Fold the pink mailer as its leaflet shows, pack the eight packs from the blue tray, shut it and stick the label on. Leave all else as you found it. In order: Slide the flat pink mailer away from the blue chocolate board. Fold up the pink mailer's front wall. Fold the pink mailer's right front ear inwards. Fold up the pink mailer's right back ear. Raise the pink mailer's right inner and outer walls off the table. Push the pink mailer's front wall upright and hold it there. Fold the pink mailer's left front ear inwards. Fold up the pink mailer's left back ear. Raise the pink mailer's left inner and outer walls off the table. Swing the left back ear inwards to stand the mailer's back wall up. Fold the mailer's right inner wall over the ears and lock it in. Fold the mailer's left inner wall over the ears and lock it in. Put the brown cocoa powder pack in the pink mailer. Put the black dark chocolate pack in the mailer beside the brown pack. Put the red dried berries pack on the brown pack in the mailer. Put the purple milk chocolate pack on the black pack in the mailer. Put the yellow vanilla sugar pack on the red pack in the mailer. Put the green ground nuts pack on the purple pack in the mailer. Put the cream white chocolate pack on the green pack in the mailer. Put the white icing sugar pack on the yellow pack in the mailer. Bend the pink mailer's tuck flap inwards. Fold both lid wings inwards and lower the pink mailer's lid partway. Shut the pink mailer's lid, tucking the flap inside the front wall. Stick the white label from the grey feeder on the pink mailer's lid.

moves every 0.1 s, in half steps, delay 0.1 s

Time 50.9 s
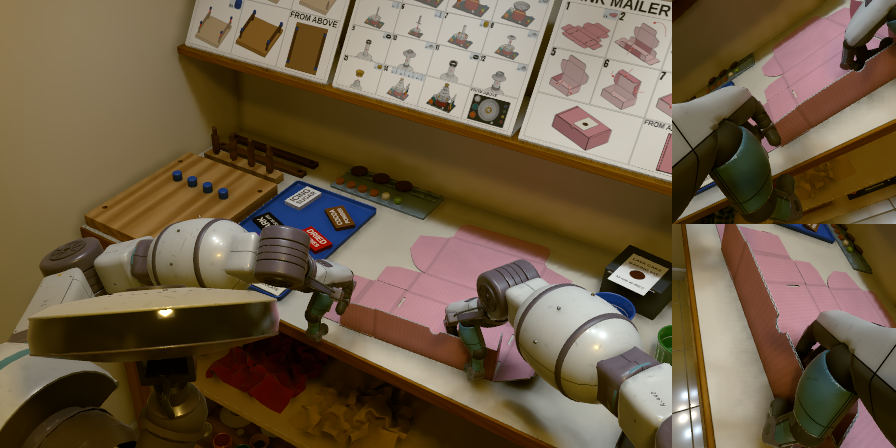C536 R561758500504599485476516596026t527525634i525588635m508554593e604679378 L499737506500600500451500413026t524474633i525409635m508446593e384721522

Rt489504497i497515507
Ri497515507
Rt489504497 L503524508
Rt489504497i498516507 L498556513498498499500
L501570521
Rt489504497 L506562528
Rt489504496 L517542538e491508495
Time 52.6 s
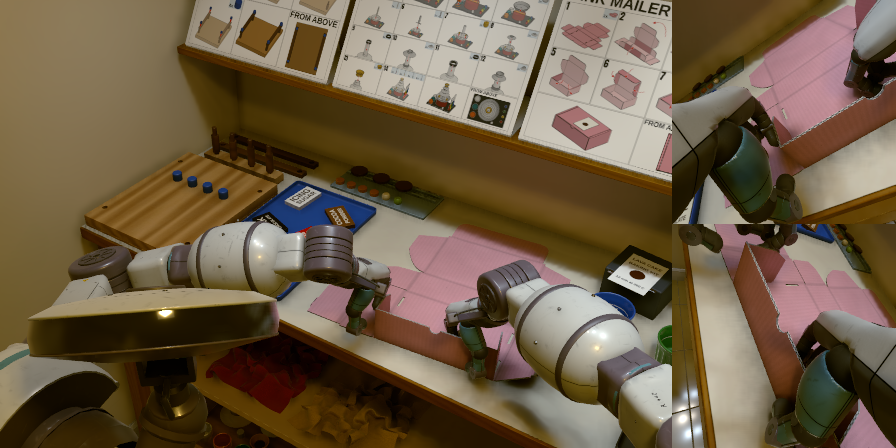C536 R561757500504599485477515596026t524526633i525590635m508554593e604680378 L518746520500600499452499412026t524474633i525410635m508446593e397726522

L522500493
Li500501500
hold
hold
hold
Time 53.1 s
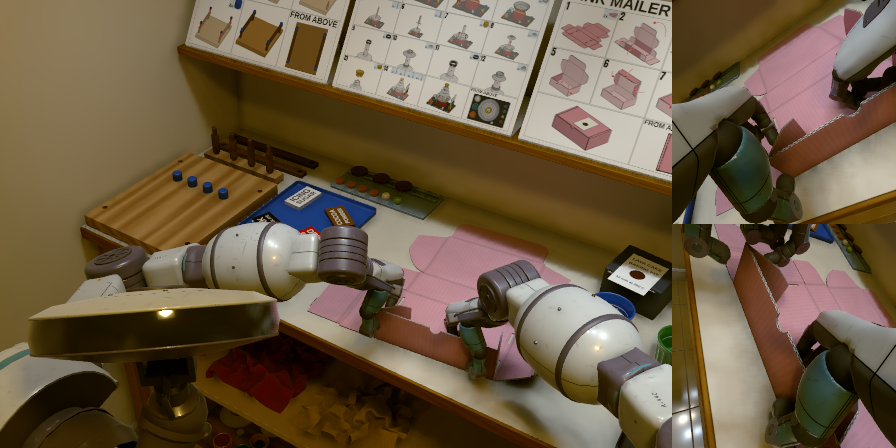C536 R561757500504599485477515596026t524526633i525591635m508554593e604680378 L523745517501600500451500413026t524474633i525409635m508446593e403726522

hold
Ri498514507 L504508506
Li500502500
hold
Rt490505497
hold
Ri498513507 L504506505t500499500
Rt491505497 L507506504t500495500i500500501
L511506501i500499500
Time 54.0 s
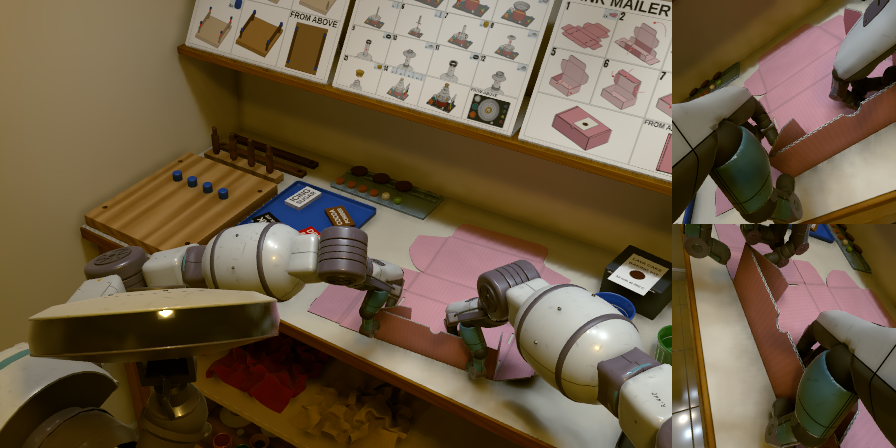C536 R561757500504599485477516596026t524526633i525591635m508554593e604680378 L523745517501600500451500413025t524474633i525410635m508446593e403726522

L513506500i500499500
L515506501t500498500i500500499
L513506502t500498500i500501500
L513506502
L513506502t500498500
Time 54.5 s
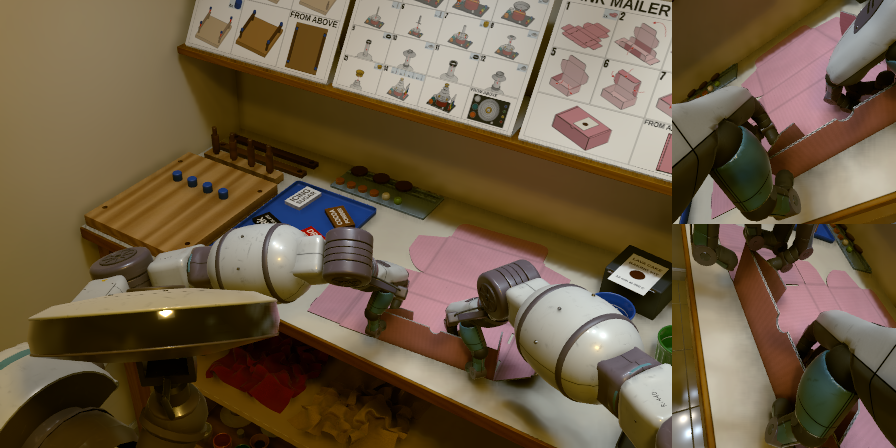C536 R561757500504599485476516596026t524526633i525591635m508554593e604680378 L525745516501600500451500413021t524468633i525409635m508446593e405726522

Rt492505497 L513506502
L513506502
Rt492505496 L513508502t500499500
L510508503
Ri498512507
